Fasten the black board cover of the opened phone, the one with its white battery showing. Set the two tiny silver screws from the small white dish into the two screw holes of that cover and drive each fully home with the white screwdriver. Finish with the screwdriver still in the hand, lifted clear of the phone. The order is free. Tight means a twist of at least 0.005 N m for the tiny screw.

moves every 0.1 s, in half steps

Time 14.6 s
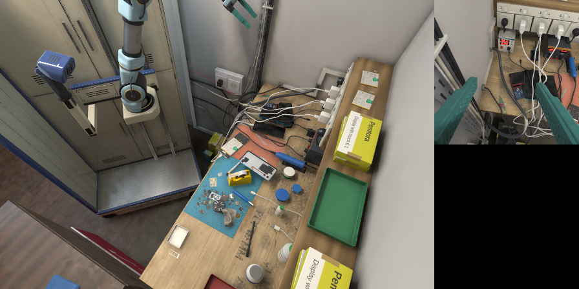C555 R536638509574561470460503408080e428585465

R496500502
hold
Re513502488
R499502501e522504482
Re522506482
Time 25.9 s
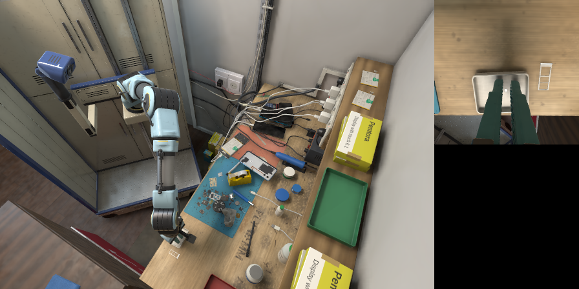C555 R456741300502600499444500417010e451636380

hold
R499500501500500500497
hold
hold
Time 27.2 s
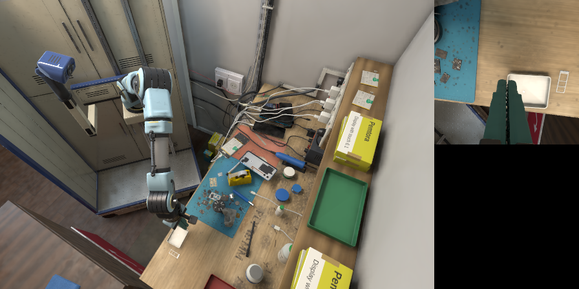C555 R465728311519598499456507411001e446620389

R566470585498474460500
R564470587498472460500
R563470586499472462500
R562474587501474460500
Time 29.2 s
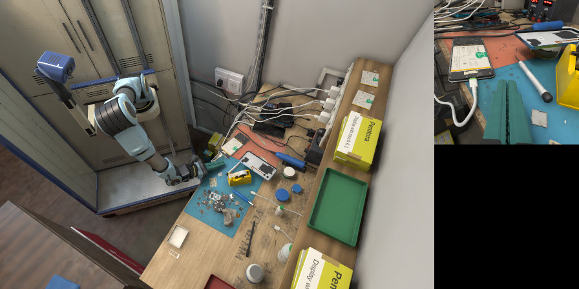C555 R502739384586531541543500410001e417635365

R497506500e488510492
R497504500e494506495
Re499504499
hold
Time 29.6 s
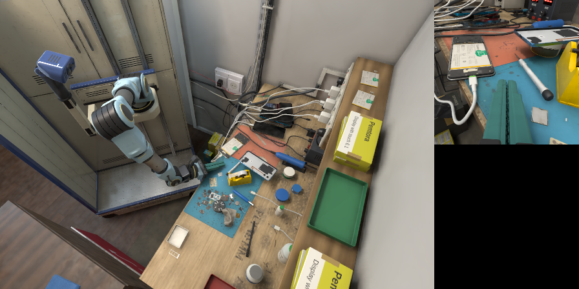C555 R501739384586531541543500410001e415637364

hold
hold
R499504501
Re496506496
hold
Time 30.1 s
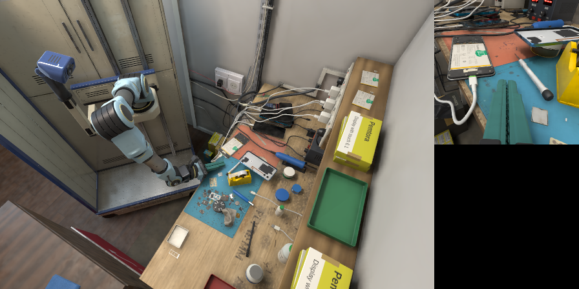C555 R501739384586530541543500410001e414637364

hold
R499504501499500501490
R499502501
hold
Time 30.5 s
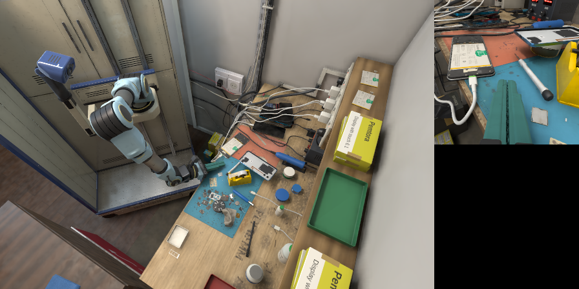C555 R501739384586531541543500410000e414637364

R499502501500500500510
R499502501500500500509
hold
hold
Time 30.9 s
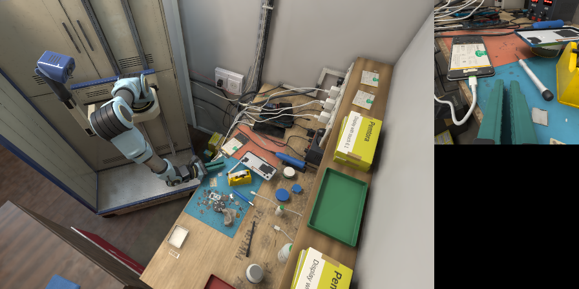C555 R502739384586530541543500410008e414637364

R496502502499500501500
R496502502496500507500
R497502500494500516500
R499502501487500526500
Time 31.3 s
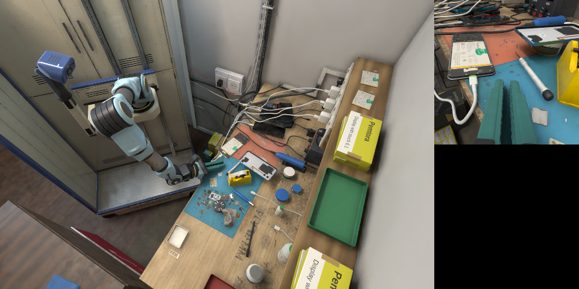C555 R501739384584536540543500410008e416633366

R499502501482500535500
R500502503481500542500
R500504503479500545500
R500504500477500547500
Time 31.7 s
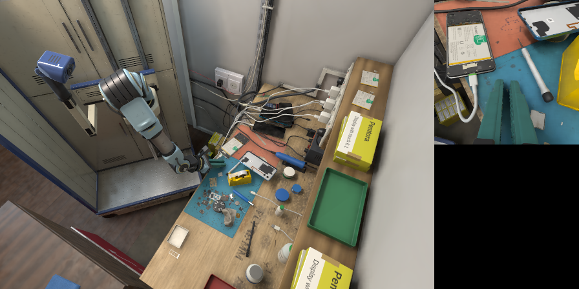C555 R502740384569565533543500410008e426617381

R499504501479500545500
R499504501479500545500
R500504500479500545500
R501504501478500542500e582482594
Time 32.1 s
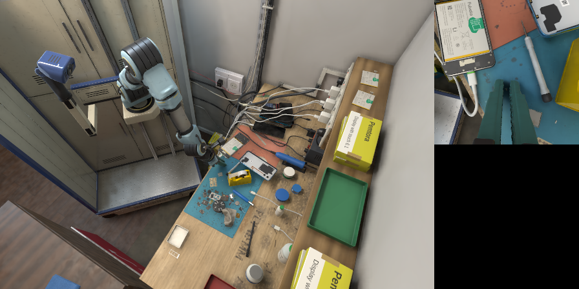C555 R502740384541589520543500410008e442606402

R503504503481500539500
R500504503481500539500
R499504501480500541500
R499502501484500534500
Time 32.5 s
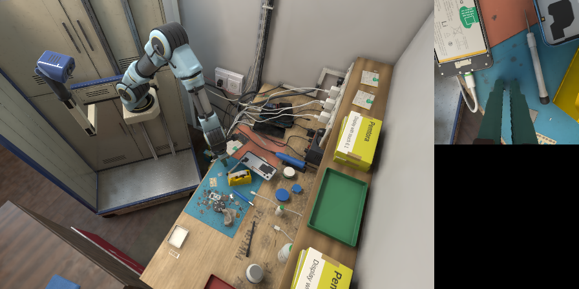C555 R502741384512599506543500410008e460607423

R497502503490500523500
R496502502494500513500
hold
hold
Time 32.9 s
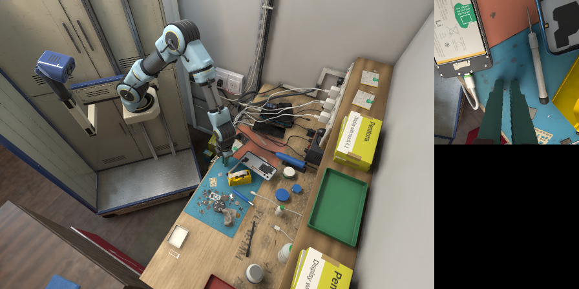C555 R503741385501600500543500410008e466610431

hold
R497502503500488500500e508506509
R497502503500476500500e509506514
R498500506500470500500e508506509
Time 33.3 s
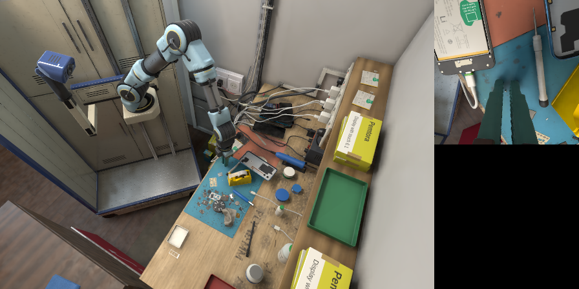C555 R502742385501600500551500414008e468610433

R496500504500468500500e506504508
R496500504500466500500e506504508
R497500503500466500500e507504507
R497500503500468500500e507506507
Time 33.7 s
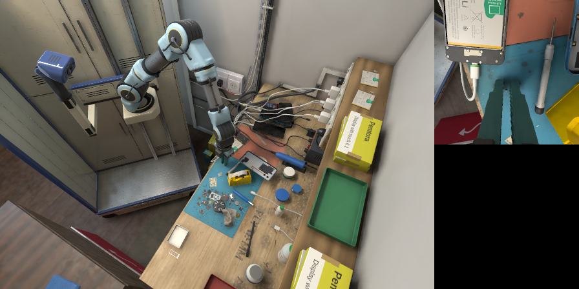C555 R502741385501600500571500430008e469611435

R497502503500474500500e506506508
R497500503500486500500
R499500501
hold
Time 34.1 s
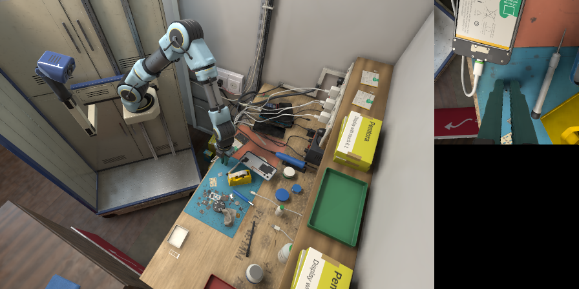C555 R502742386500600500579500439008e469611436

hold
hold
R497502500
hold
hold
R497502500500500500497
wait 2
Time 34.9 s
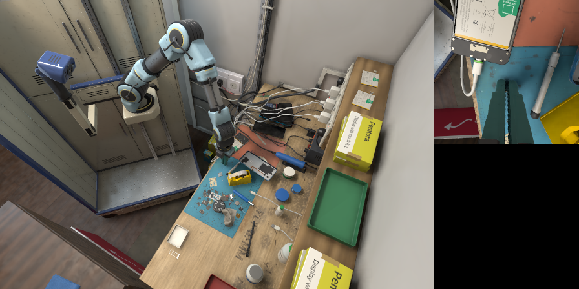C555 R502742385501600501579500439003e469611436

hold
hold
hold
R497496503503500497500
R497488503507502493500
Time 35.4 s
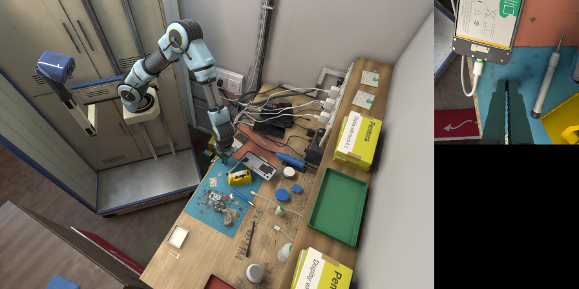C555 R502741386502600502579500439003e468611435

R502478504512506487500
R503472508519506479500
R510470519525508474500
R517470526529510470500
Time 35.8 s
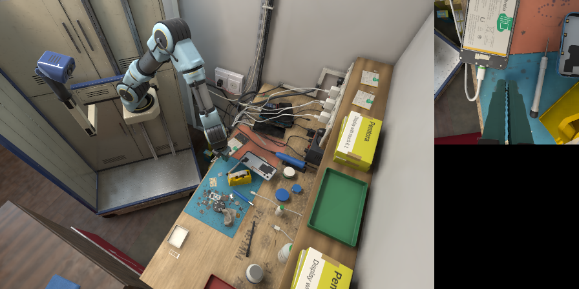C555 R504735389519597517575497434003e460605427

R522476533531512466500e459488447
R525480538532512464500
R528484541532512464500
R528488538533512465500
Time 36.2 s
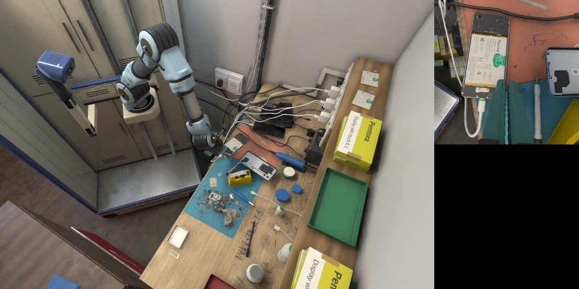C555 R510730396545582535567494426003e451604415

R528492541535512464500
R528496544533512463500
R530502545532512464500
R530506545532512464500
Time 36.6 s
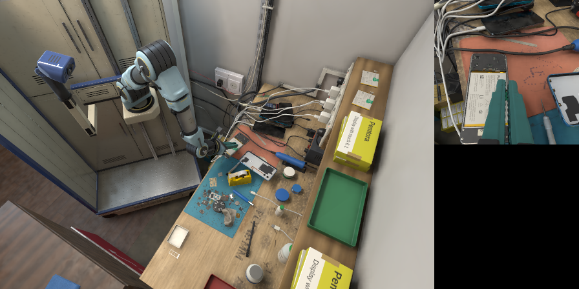C555 R517730406568556548559496419003e450611402

R526510540529510467500
R523514534525510472500e527564455
R514520529519508482500e570558512
R507518517511504488500e603546568
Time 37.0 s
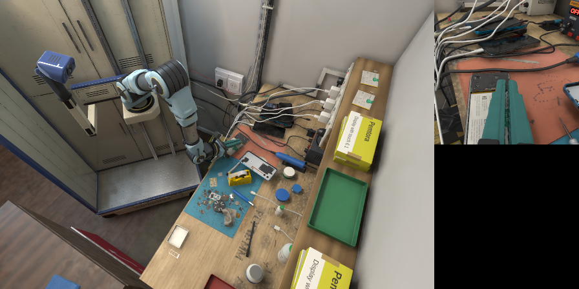C555 R522734412579534550553500416003e458623396

R503508508e580530566
R500504503e537516530
Re512506508
R497502500
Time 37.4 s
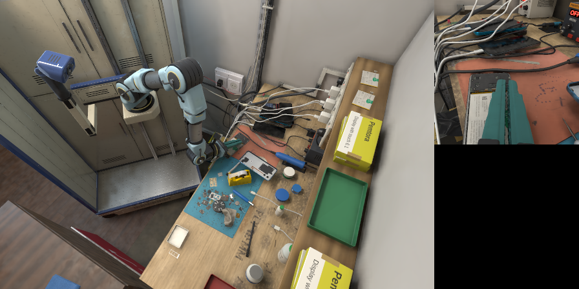C555 R522734413580532550553500415003e469628405

R497502500
hold
R500500503
R509500505
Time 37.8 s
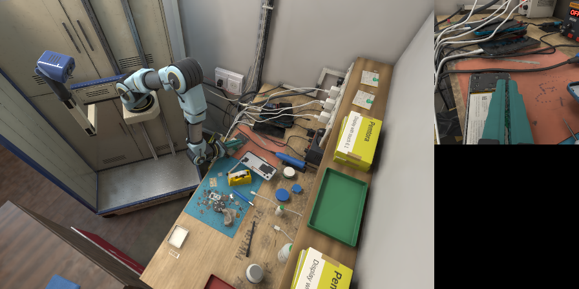C555 R523734413580533550553500415003e469628405

R520502507
R533504511501500499500
R541502515
R539504516500500497500
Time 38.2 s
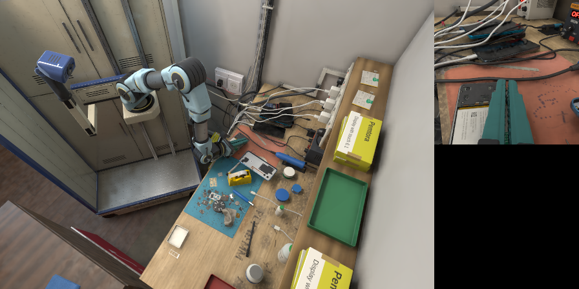C555 R531735415580531551553500415003e471629407

R533506514
R522510509
R510512506
R502510504
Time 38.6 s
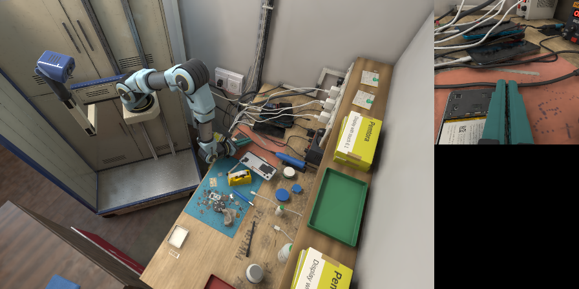C555 R535737417580531551553500415003e474632408

R499506501
R499504501
R499504501
hold
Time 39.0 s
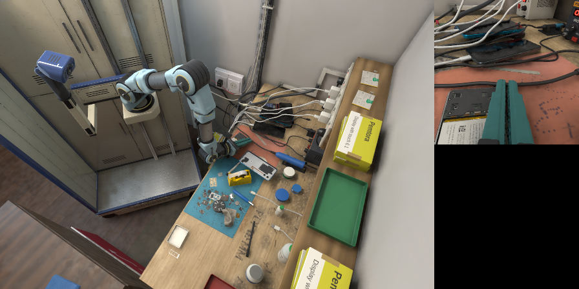C555 R535738417581531551553500415003e474632408

R497504500500500500500
hold
hold
R499500501
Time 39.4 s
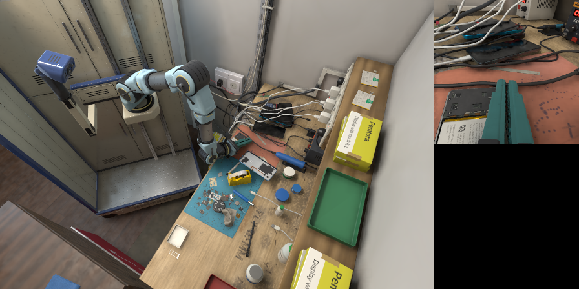C555 R535738417581530551553500415003e474633407

R499496501
R497492503
R496490504
R493494507
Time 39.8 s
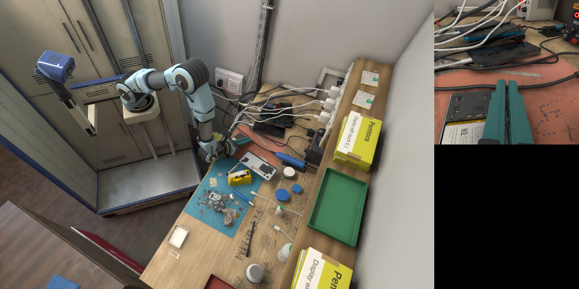C555 R535736417580531551553500415003e473631408

R491498510
R491500513
R494502510
R495502506
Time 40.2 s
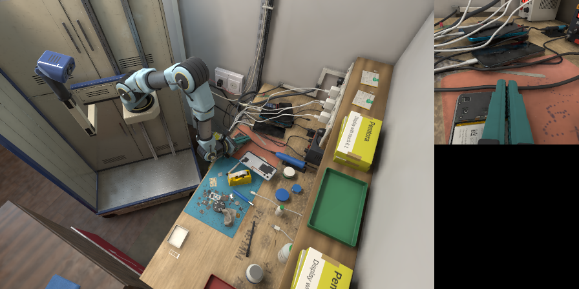C555 R534736419581531551553500415003e473630409

R497504503
hold
hold
hold
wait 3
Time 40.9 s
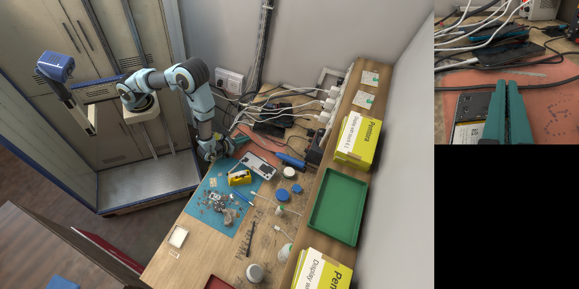C555 R534737420580531551553500415003e474631409

hold
R497500503
hold
hold
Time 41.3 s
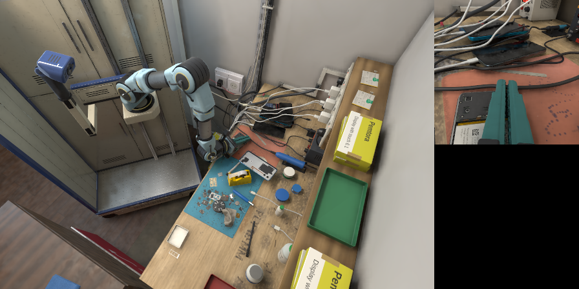C555 R534737420580531551553500415003e474631409

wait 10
R499498499
hold
hold
hold
R497502503
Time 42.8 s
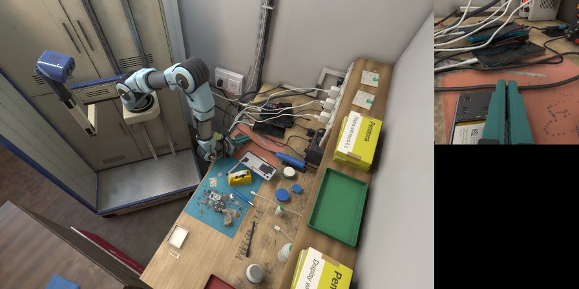C555 R534737420580531551553500415003e474631409

hold
hold
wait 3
R500498500
hold
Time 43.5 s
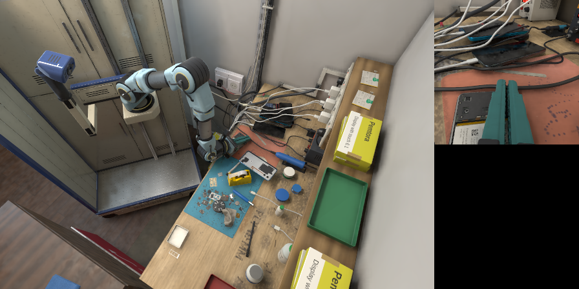C555 R534737420580531551553500415003e474631409

hold
hold
R496502502
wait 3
R499498501
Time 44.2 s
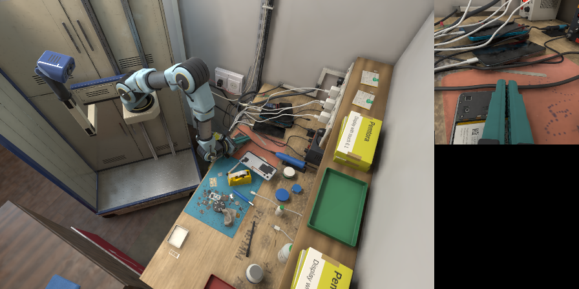C555 R534737420580531551553500415003e474631409

hold
hold
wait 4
R497502500
hold
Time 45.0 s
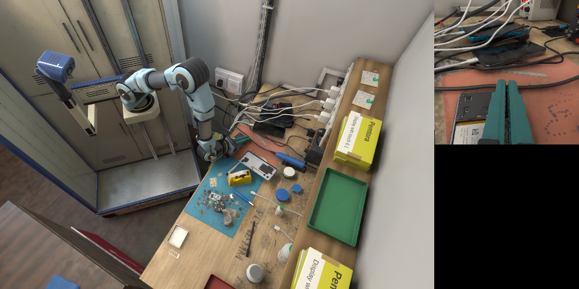C555 R533737420580531551553500415003e474631409

hold
R499500501
hold
hold
R499500501
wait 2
R499502501
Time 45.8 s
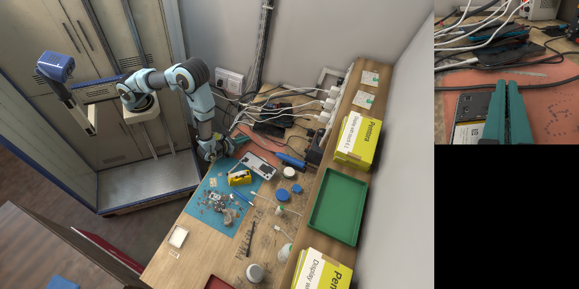C555 R534737420580531551553500415003e474631409

hold
R499502501
hold
hold
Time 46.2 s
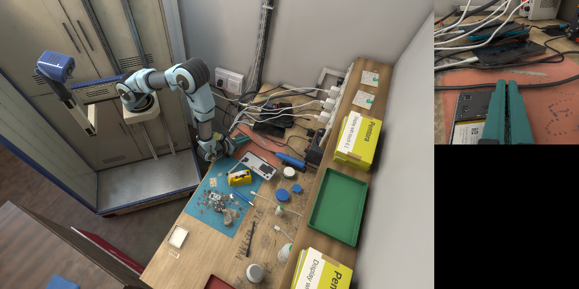C555 R534737420580531551553500415003e474631409

R497500500500500500496
R497502500
hold
R497502500500500500509
